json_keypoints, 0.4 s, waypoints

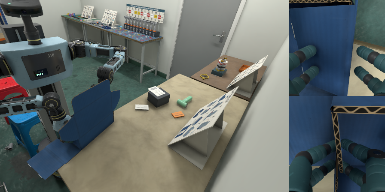R 490 -99 833, 24 5 -97, -19 98 1, 0, tips 17 -2 129, 19 13 131, -19 6 126, -19 -9 127. L 450 114 875, 4 -25 -97, -16 95 -26, 56, tips 19 35 119, 19 -37 120, -19 -37 120, -19 36 120. Base. Camera 1045 -247 1460, -50 64 -58, 75 65 7
{"right": {"points": [461.3, -105.0, 949.0, 491.8, -108.6, 832.6, 488.0, -89.0, 832.7], "thumb": [17.5, -2.3, 128.7], "index": [18.6, 12.7, 131.1], "middle": [-18.6, 6.1, 125.8], "ring": [-18.6, -9.0, 126.7]}, "left": {"points": [445.4, 144.1, 990.9, 444.2, 149.9, 865.1, 456.4, 77.1, 884.8], "thumb": [18.6, 35.4, 119.4], "index": [18.6, -37.2, 120.5], "middle": [-18.6, -36.7, 120.2], "ring": [-18.6, 36.2, 120.1]}, "base": [0.0, 0.0, 0.000]}

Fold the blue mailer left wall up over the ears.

{"right": {"points": [461.5, -105.2, 948.5, 492.0, -108.7, 832.1, 488.2, -89.1, 832.2], "thumb": [17.3, 2.4, 126.4], "index": [18.6, 7.6, 129.4], "middle": [-18.6, -0.2, 123.0], "ring": [-18.6, -2.4, 124.0]}, "left": {"points": [450.0, 122.7, 963.8, 447.8, 139.2, 841.3, 456.9, 81.5, 847.5], "thumb": [18.6, 28.0, 111.6], "index": [18.6, -28.5, 112.6], "middle": [-18.6, -28.0, 112.2], "ring": [-18.6, 27.1, 111.7]}}
